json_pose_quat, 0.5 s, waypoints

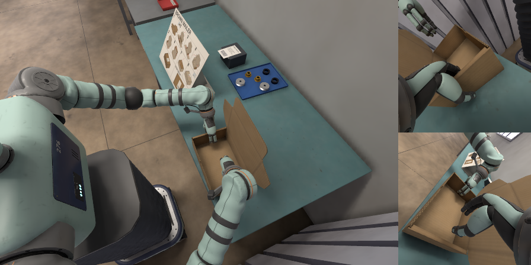R 482 -93 916, 9 -2 -100, 26 97 0, 39, tips 13 13 105, 18 65 106, 4 65 106. L 511 110 818, 0 1 -100, 0 100 1, 30, tips 13 -19 104, 18 -62 105, 3 -61 105. Base. Camera 323 -265 1589, 17 47 -87, 92 -39 -3
{"right": {"position": [0.482, -0.093, 0.916], "rotation": [0.049, 0.130, 0.990, -0.006], "gripper": 0.039, "thumb": [0.013, 0.013, 0.105], "index": [0.018, 0.065, 0.106], "middle": [0.004, 0.065, 0.106]}, "left": {"position": [0.511, 0.110, 0.818], "rotation": [0.000, 0.001, 1.000, 0.005], "gripper": 0.030, "thumb": [0.013, -0.019, 0.104], "index": [0.018, -0.062, 0.105], "middle": [0.003, -0.061, 0.105]}, "base": [0.000, 0.000, 0.000]}

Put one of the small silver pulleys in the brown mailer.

{"right": {"position": [0.480, -0.095, 0.918], "rotation": [0.044, 0.129, 0.991, -0.006], "gripper": 0.040, "thumb": [0.012, 0.013, 0.105]}, "left": {"position": [0.490, 0.111, 0.898], "rotation": [0.001, 0.001, 1.000, 0.003], "gripper": 0.034, "thumb": [0.013, -0.016, 0.104], "index": [0.018, -0.063, 0.105], "middle": [0.003, -0.063, 0.105]}}
